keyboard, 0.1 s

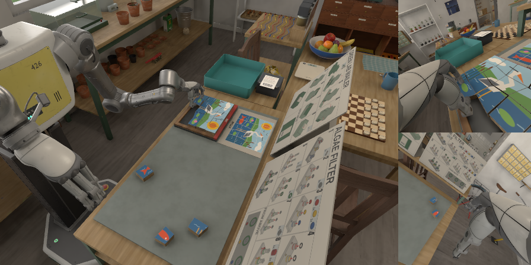R -271 492 321, 0 100 0, 89 0 -46, 104, tips 9 -10 133, 25 112 135, 7 113 135, -11 113 131. L 3 787 1009, 29 96 -5, -57 13 -81, 21, tips 15 -25 122, 17 -76 123, 7 -48 68, -11 -47 60. Base. Camera 835, 1 70 71, 100 -1 0

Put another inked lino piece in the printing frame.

L> a1 f1 s1 i1 l1 x15
